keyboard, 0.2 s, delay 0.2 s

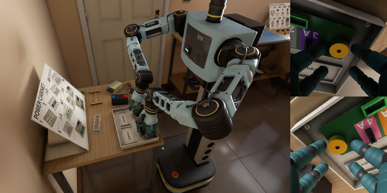R -44 691 735, -23 97 6, -24 0 -97, 31, tips 18 -24 131, 19 24 131, -19 23 131, -19 -23 131. L 11 691 557, -19 97 -14, 58 0 -81, 32, tips 19 24 131, 19 -24 131, -19 -23 131, -19 23 131. Base. Camera 733, 1 64 77, 100 -2 0

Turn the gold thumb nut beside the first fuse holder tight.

R> d3 s6 q25 x1 L> d7 r1 q25
